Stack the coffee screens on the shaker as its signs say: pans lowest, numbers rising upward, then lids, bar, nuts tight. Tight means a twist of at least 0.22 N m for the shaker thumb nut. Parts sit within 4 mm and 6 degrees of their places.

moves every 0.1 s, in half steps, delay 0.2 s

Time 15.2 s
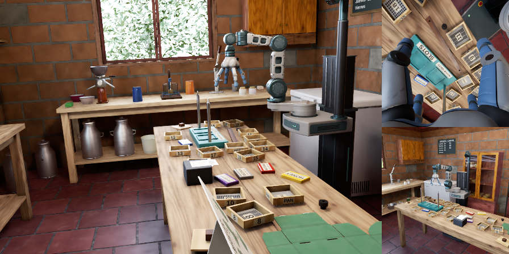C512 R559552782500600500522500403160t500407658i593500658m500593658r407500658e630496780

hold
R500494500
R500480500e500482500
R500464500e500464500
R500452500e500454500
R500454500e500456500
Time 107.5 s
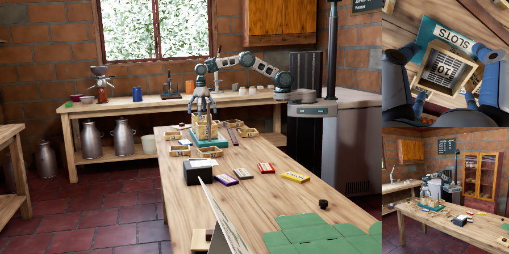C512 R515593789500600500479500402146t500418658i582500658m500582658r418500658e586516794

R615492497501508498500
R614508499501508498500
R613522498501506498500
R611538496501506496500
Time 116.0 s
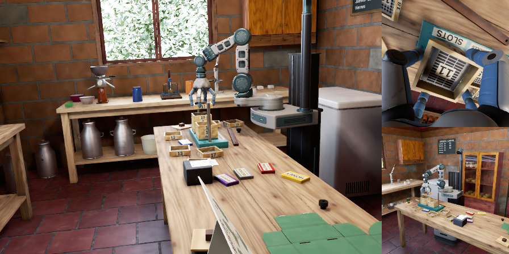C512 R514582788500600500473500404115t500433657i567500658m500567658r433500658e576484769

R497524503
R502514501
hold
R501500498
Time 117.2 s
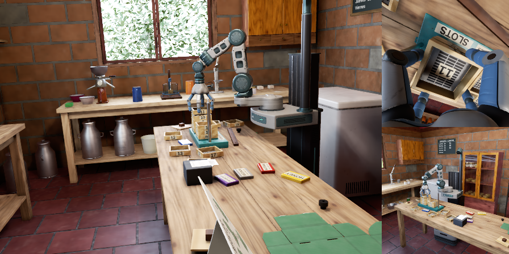C512 R511590789500600500480499402115t500433657i567500658m500567658r433500658e569485772

hold
hold
hold
Rt500508500i488500500m500488500r512500500
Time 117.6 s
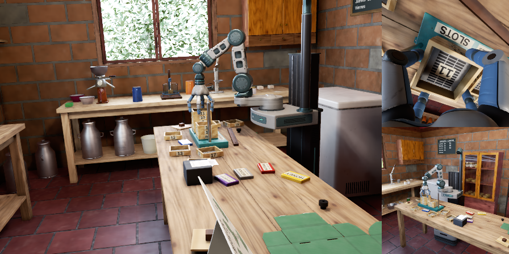C512 R512592789500600499480499402115t500433657i567500658m500567658r433500658e568485772

Rt500500499i500500499m500499500r500500501
R500498500t500498500i502500500m500502500r498500500
R500496500t500496500i504500500m500504500r496500500
R500490500t500489501i510500501m500510500r490500500
R498482495t500486500i514500500m500514499r486500499
R494472481t500490500i510500500m500510500r490500499
R487464464501502498500t500496500
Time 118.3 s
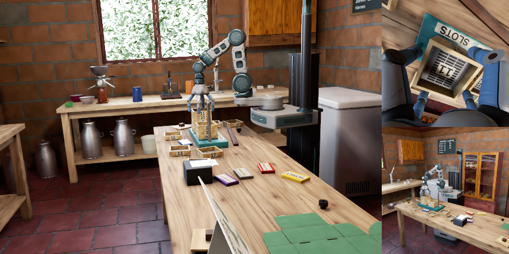C512 R511590789499600500480499402131t500424658i575500658m500574658r426500658e569485772

R476466439
R466476419500504500500
R463486403500506500500
R462494396500506500500
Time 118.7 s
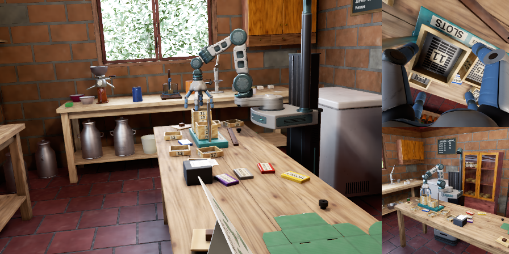C512 R508584779500600500479500402145t500418657i582500658m500582658r419500657e570484769

R461500392500506500500
R463506392500506500500
R467512392499506502500
R470516390499506502500
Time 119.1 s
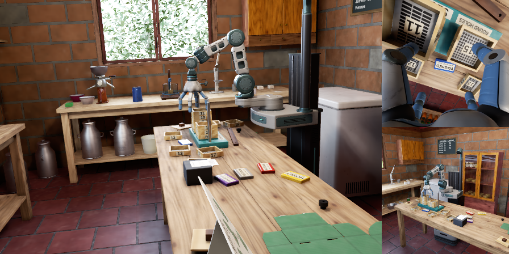C512 R499583758500600500474501403145t500418657i582500658m500582658r418500657e565485760

R474520390497506501500
R481524390497504501500
R487526390499504502500
R493528390500506500500
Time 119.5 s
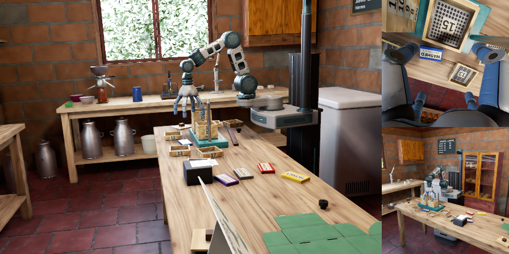C512 R493587735500600500470500405145t500418657i582500658m500582658r418500657e556488750

R498530389500506500500
R503532391497504501500
R507534393497504501500
R512534392499506502500
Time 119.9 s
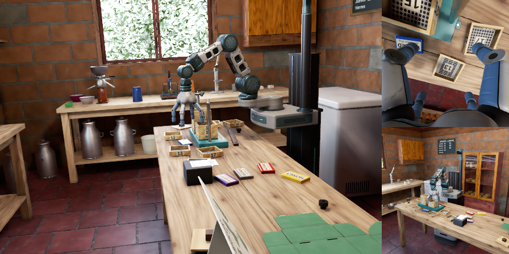C512 R491593712500600501466501406145t500418657i582500658m500582658r418500657e550492738

R515536393500506500500
R518536392499506502500
R519538395
R521538395497504501500
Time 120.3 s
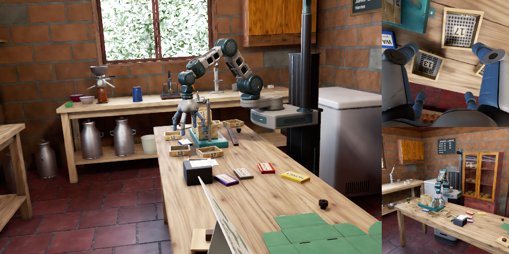C512 R493600690500600501462501407145t500418657i582500658m500582658r418500657e547498724

R521538395498506499500
R521538395500506500500
R523542396499506502500
R524542400497504501500
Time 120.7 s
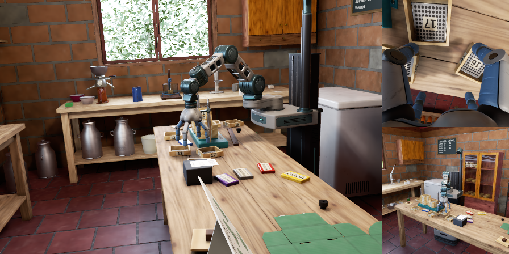C512 R497608667500600500458501409145t500418657i582500658m500582658r418500657e545506709

R520542416497504501500
R514542433
R509540456500502500500
R504532476
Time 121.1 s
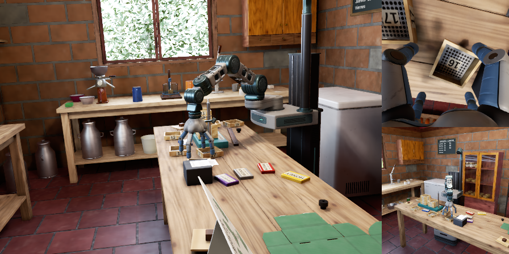C512 R501617648500600500455500411145t500418657i582500658m500582658r418500657e546519696

R501518492
R501506498497500501500
hold
hold
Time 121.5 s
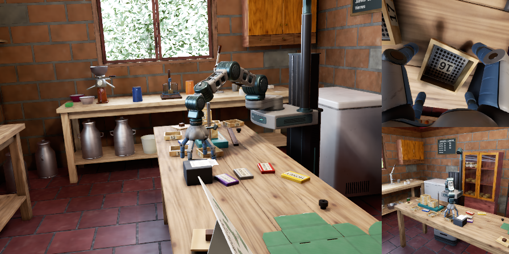C512 R502623643500600501455501411145t500418657i582500658m500582658r418500657e546526691

hold
R499520502t500512500i489500500m500489500r513500500
R500538500
R498540499t500511500i489500500m500489500r512500500
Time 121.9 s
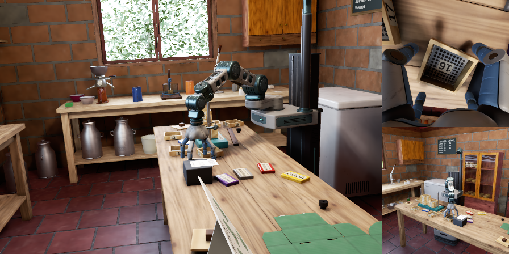C512 R502623643500600500455500411145t500418658i582500658m500582658r419500657e546526691

R500526500i490500500m500490500r505500500
Rt500501500i496500500m500496500r505500500
R500504500t500499500i501500500m500501500r505500500
Rt500506500i493500500m500493500r510500500
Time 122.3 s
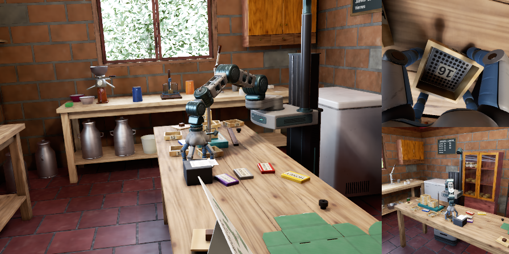C512 R502630643500600500455500411120t500430658i570500658m500569658r431500657e545530690

Rt500513500i482500500m500482500r519500500
Rt500518500i473500499m500474499r526500499
R500498500
R500494500r525500498
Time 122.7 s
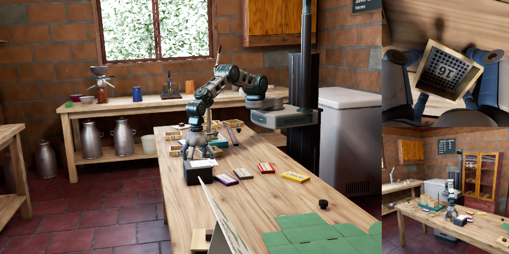C512 R502630643500600500455500411116t500433657i569500658m500567658r434500657e545530690

R499490502
R499486502
R497476508
R497460514
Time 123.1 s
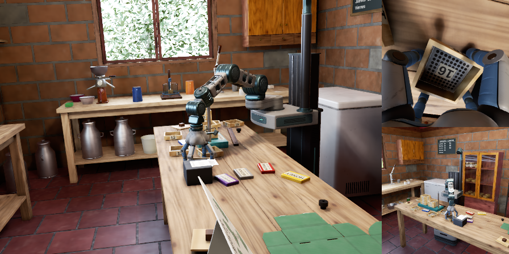C512 R502629643500600500455500411115t500433658i568500658m500567658r435500658e545530690

R492444529500496500500
R490434549500494500500
R483432568500494500500
R480434584501492498500
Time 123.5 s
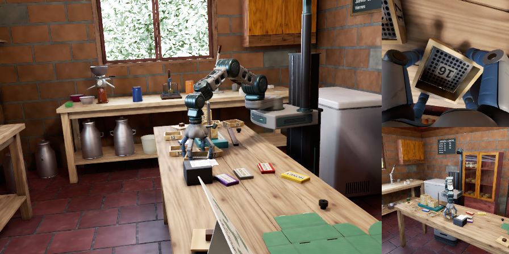C512 R501620647499600500456500410115t500433658i568500658m500567658r435500658e545523693

R477444593501490498500
R476452600502490501500
R477460604502490501500
R476464606503490499500
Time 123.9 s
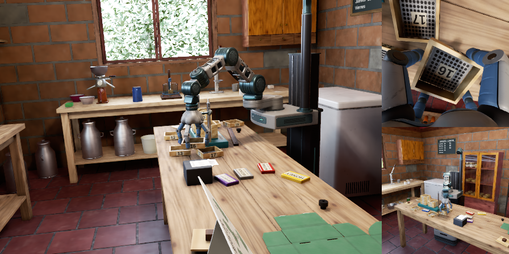C512 R497607665500600499462499407115t500433658i568500658m500567658r435500658e545510705

R476470606501490498500e500466561
R476472606501492498500
R480474607500492500500
R481476610502492501500
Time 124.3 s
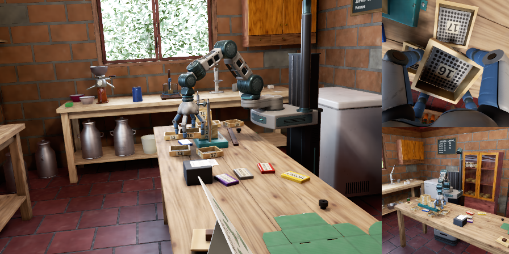C512 R492600687500600499469499405115t500433658i568500658m500567658r435500658e546500720

R485478611503492499500
R492480609503490499500
R500482610500492500500
R509484611500492500500
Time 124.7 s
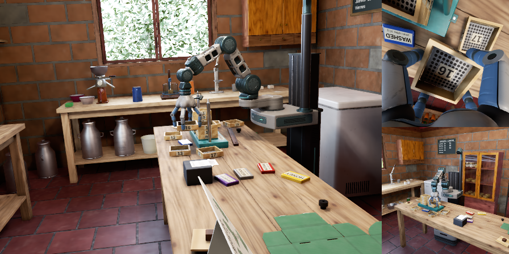C512 R490595710500600500475500403115t500433658i568500658m500567658r435500658e547495733

R525484606501494498500
R545486598501496498500
R564490585502496501500
R582492570
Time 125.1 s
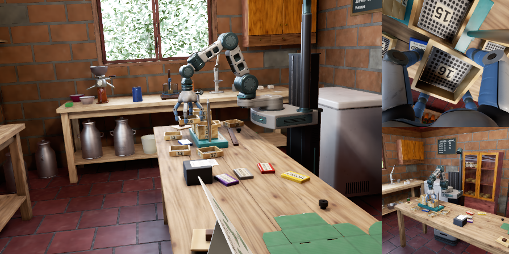C512 R493592732500600499480499402115t500433658i568500658m500567658r435500658e552490746

R586498553
R580506538
R561516525
R538524513
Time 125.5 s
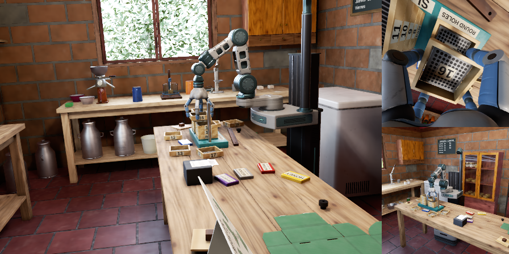C512 R510591746499600500482500402115t500433658i568500658m500567658r435500658e567485754

R518520504
R506510500
hold
hold
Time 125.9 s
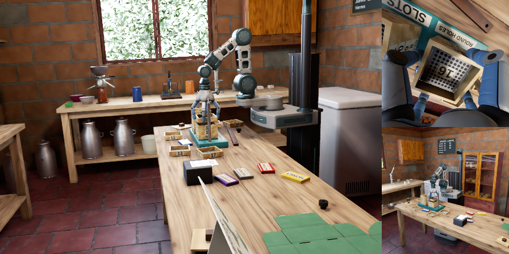C512 R517595748499600500482500402115t500433658i568500658m500567658r435500658e573484756

hold
R498506499
R496514501
R496516501
R498512499
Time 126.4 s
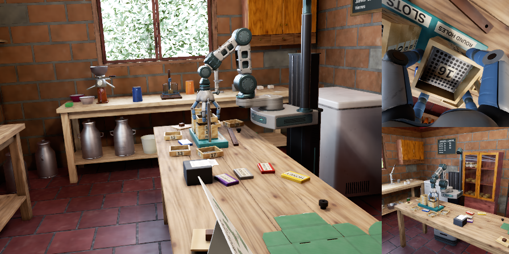C512 R517596748499600500482500402115t500433658i568500658m500567658r435500658e572484756

R502510501
R500510500
hold
R500502500
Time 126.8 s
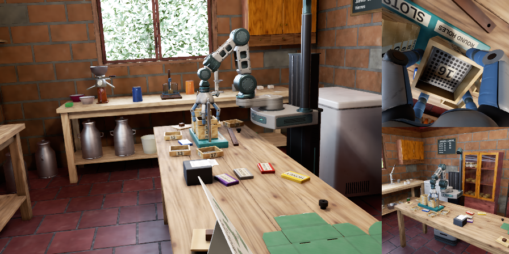C512 R517599748499600500482500402115t500433658i568500658m500567658r435500658e570485756

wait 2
Rt500508500i487501500m500488500r512501500
Rt500500499i501500500m500500501r501500500
R500498500500500500500t500498500i502500500m500502500r498500500
Rt500496500i504500500m500504500r496500500
R500492500t500490501i510500500m500510500r488500500
R496482499t500486500i514500500m500514499r484500500
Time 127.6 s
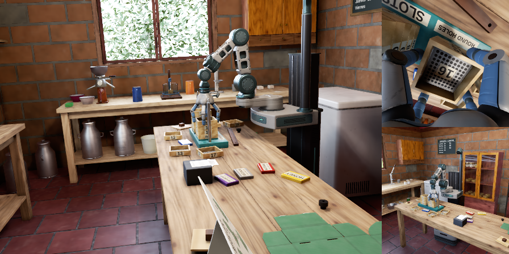C512 R517600748500600500482500402118t500432657i570500658m500569658r433500657e569485756

R488468492500498500500t500490500i509500500m500510500r488500500
R474460485500496500500
R449464470500492500500m500502500
R428474456500490500500
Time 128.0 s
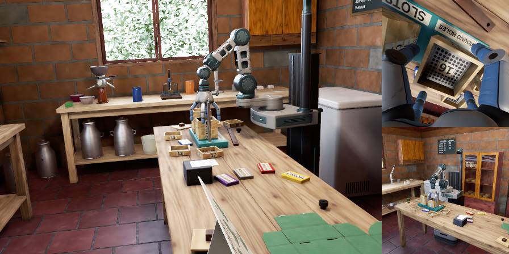C512 R516596747499600500482500402143t500419658i582500658m500580658r420500658e571484756

R416488442501488498500
R415500433500488500500
R428516420499488502500
R445526407499490502500
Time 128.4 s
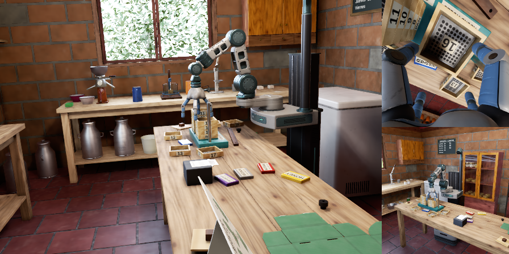C512 R502590739500600500489500401145t500418658i582500658m500582658r418500658e562486752

R470534401
R491540396499496502500
R515546400
R534548406
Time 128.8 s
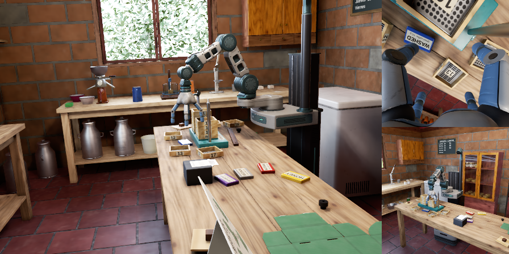C512 R490595721500600501495501400145t500418658i582500658m500582658r418500658e548492742

R554550417
R568550430498502499500
R582550446
R586550458500502500500
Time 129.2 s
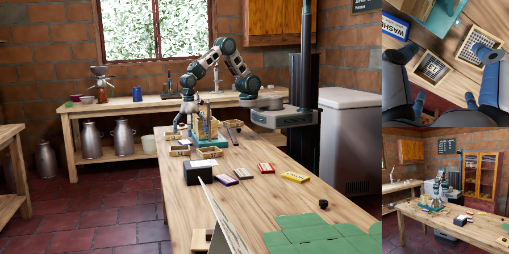C512 R496605702500600501496501400145t500418658i582500658m500582658r418500658e546496729

R577548471499502502500
R563546481
R539542490
R521534494
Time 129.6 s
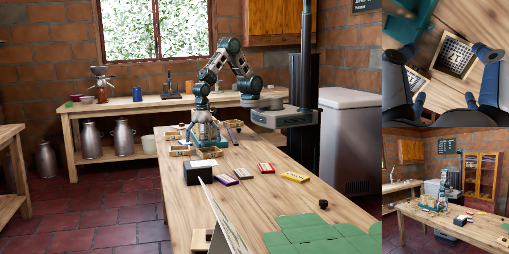C512 R512615692500600500495500400145t500418658i582500658m500582658r418500658e551497721

R507518498
R502506501
hold
hold
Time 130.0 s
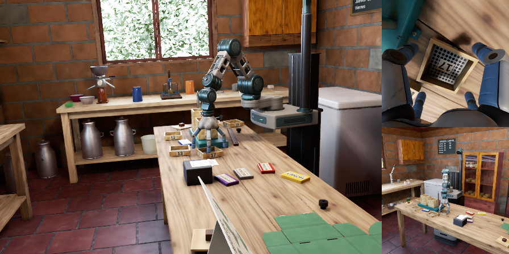C512 R518622690499600500495500400145t500418658i582500658m500582658r418500658e551498717

R500520500t500506500i495500500m500495500r505500500
R500540500t500512500i489500500m500489500r511500500
R500540500t500511500r511500500
R500524500t500511500i490500500m500490500r511500500
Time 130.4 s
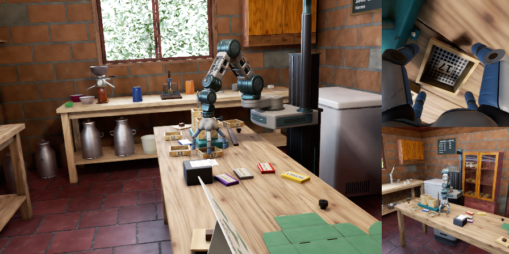C512 R518625690500600500495500400140t500421658i580500658m500580658r420500658e550499716

R499510502t500504500i490500500m500491500r509500500
Rt500499500i496500500m500497500r504500500
Rt500501500i500500499m500500499r501500500
Rt500508500i491500500m500491500r509500500
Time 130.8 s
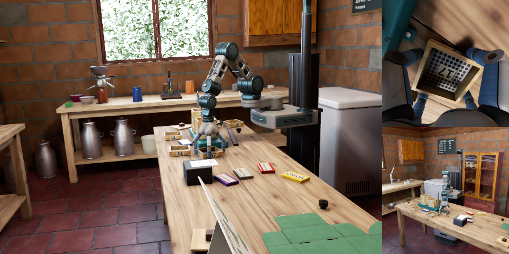C512 R518630690500600500495500400119t500431658i569500658m500570658r431500658e547503714

Rt500515500i480500500m500480500r520500500
R500498500t500518499i474500499m500474499r527500498
R500496500
R500492500
R500488500
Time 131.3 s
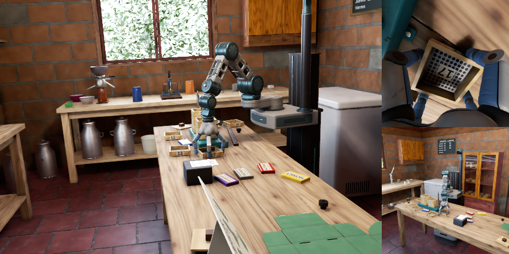C512 R518630690499600500495500400116t500433657i568500658m500568658r433500658e547503714

R496476501
R489460502
R474444508
R458436513
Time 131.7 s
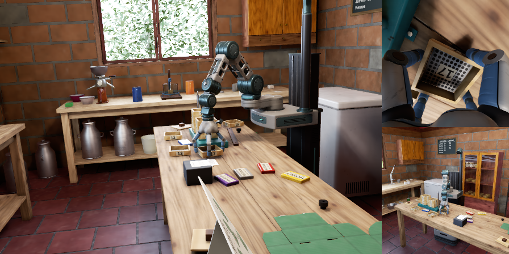C512 R517627690499600500495500400115t500434657i568500658m500568658r434500658e548501715

R440432520
R430430527
R426428536
R429430546e492492535
